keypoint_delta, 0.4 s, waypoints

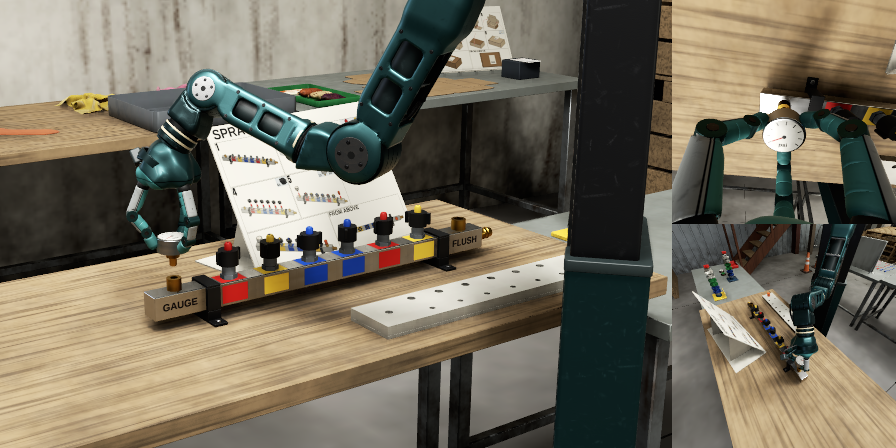R -259 504 1618, 0 100 0, 98 0 21, 42, tips 0 -29 151, 25 15 151, -26 15 152. Base. Camera 647, 0 28 96, 100 0 0

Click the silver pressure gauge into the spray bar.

R500520500514500504485500498t500532483i460478471m541477470 B500500500
